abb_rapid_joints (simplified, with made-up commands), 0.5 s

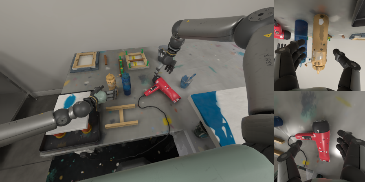R joints 110 32 -134 67 -56 34 -161, 669 -307 141, 5 16 -99, 36 -92 -14, 100, tips 0 -60 145, 23 58 147, 0 58 147, -23 58 147. L joints 61 53 -97 118 11 -37 -21, 602 78 118, 78 -47 -41, 52 86 2, 79, tips 0 49 145, 23 -48 147, 0 -48 147, -23 -48 147. Torso joints 665. Base. Camera 130 -15 647, 62 -12 -78, -19 -98 0
T_ROB_R: MoveAbsJ [110.4,31.8,-134.0,66.9,-56.4,34.2,-161.3], v10, fine, tool0;
T_ROB_R: g_MoveTo 100.1;
T_ROB_R: Set_thumb [0.0,-59.6,145.3];
T_ROB_R: Set_index [23.0,57.7,146.8];
T_ROB_R: Set_middle [0.0,58.2,146.9];
T_ROB_R: Set_ring [-23.0,57.8,146.8];
T_ROB_L: MoveAbsJ [61.2,53.4,-97.3,118.2,10.8,-36.6,-20.8], v10, fine, tool0;
T_ROB_L: g_MoveTo 79.0;
T_ROB_L: Set_thumb [0.0,49.0,144.9];
T_ROB_L: Set_index [23.0,-47.7,146.9];
T_ROB_L: Set_middle [0.0,-47.7,146.6];
T_ROB_L: Set_ring [-23.0,-48.0,146.6];
Set_torso [665.4];
Set_base [0.0,0.0,0.0];

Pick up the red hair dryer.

T_ROB_R: MoveAbsJ [107.4,32.4,-133.7,66.8,-54.1,32.2,-160.7], v80, fine, tool0;
T_ROB_R: g_MoveTo 100.6;
T_ROB_R: Set_thumb [0.0,-60.1,145.2];
T_ROB_R: Set_index [23.0,57.4,146.7];
T_ROB_R: Set_middle [0.0,58.6,146.9];
T_ROB_R: Set_ring [-23.0,58.1,146.8];
T_ROB_L: MoveAbsJ [72.5,56.3,-97.2,126.6,-8.8,-45.2,-27.0], v150, fine, tool0;
T_ROB_L: g_MoveTo 90.0;
T_ROB_L: Set_thumb [0.0,55.1,144.9];
T_ROB_L: Set_index [23.0,-52.7,146.9];
T_ROB_L: Set_middle [0.0,-52.7,146.6];
T_ROB_L: Set_ring [-23.0,-53.0,146.6];
Set_base [0.0,-0.1,0.0];
